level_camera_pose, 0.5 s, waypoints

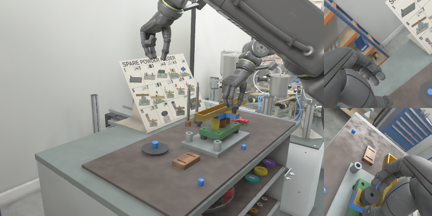R 241 249 873, -3 100 -2, -81 -4 -59, 31, tips 13 17 104, 20 62 105, 5 61 105, -8 34 53, -18 34 48. L -11 76 747, 0 100 0, 75 0 -66, 25, tips 13 -21 105, 20 -58 105, 5 -58 105, -8 -34 56, -18 -33 50. Base. Camera 397, 0 29 96, 100 0 0
R560562468497600498419496441031t500500500i500500500m500500500r500500500l500500500 L497519437500600500575500434025t500500500i500500500m500500500r500500500l500500500 B500500500

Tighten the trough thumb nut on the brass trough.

R559563467501600494514494401032r500500502l501500502 Lt500501500i501500501
